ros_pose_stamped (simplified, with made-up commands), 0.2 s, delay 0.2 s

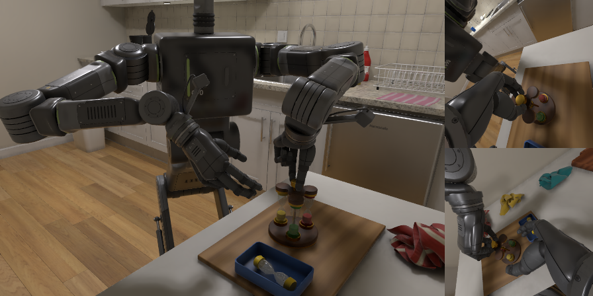R 456 -27 175, -10 83 -55, 95 -9 -31, 80, tips 15 -1 124, 24 94 125, 7 94 125, -10 40 66, -22 39 60. L 471 85 147, -1 0 -100, 93 -37 -1, 19, tips 14 -29 124, 24 -63 125, 6 -64 125, -10 -43 56, -22 -42 51. Base. Camera 1035 -265 463, -89 28 -35, 30 95 0
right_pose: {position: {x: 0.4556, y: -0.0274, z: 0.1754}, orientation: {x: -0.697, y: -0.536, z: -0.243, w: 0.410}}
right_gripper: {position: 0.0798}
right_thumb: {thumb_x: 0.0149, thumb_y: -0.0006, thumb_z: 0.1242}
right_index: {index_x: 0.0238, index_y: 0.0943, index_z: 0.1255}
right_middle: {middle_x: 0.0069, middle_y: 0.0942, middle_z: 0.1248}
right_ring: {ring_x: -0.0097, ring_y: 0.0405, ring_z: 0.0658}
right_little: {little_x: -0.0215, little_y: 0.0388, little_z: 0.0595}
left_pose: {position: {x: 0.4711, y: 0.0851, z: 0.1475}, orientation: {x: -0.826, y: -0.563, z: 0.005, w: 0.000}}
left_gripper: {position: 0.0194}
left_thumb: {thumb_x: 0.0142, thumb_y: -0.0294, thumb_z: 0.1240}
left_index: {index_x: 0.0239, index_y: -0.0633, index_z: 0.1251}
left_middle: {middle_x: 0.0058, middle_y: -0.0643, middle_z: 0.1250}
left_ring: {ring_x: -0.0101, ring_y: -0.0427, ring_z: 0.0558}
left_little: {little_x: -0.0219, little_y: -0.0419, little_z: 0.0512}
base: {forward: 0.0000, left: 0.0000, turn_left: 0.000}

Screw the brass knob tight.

right_pose: {position: {x: 0.4560, y: -0.0274, z: 0.1752}, orientation: {x: -0.697, y: -0.535, z: -0.243, w: 0.410}}
right_gripper: {position: 0.0803}
right_thumb: {thumb_x: 0.0148, thumb_y: -0.0005, thumb_z: 0.1242}
right_index: {index_x: 0.0237, index_y: 0.0947, index_z: 0.1254}
right_middle: {middle_x: 0.0068, middle_y: 0.0939, middle_z: 0.1248}
right_ring: {ring_x: -0.0097, ring_y: 0.0405, ring_z: 0.0654}
right_little: {little_x: -0.0213, little_y: 0.0387, little_z: 0.0595}
left_pose: {position: {x: 0.4716, y: 0.0849, z: 0.1469}, orientation: {x: -0.690, y: -0.724, z: 0.005, w: 0.001}}
left_gripper: {position: 0.0252}
left_thumb: {thumb_x: 0.0142, thumb_y: -0.0260, thumb_z: 0.1237}
left_index: {index_x: 0.0242, index_y: -0.0668, index_z: 0.1253}
left_middle: {middle_x: 0.0058, middle_y: -0.0668, middle_z: 0.1250}
left_ring: {ring_x: -0.0102, ring_y: -0.0429, ring_z: 0.0555}
left_little: {little_x: -0.0216, little_y: -0.0419, little_z: 0.0512}
base: {forward: 0.0000, left: -0.0001, turn_left: 0.000}
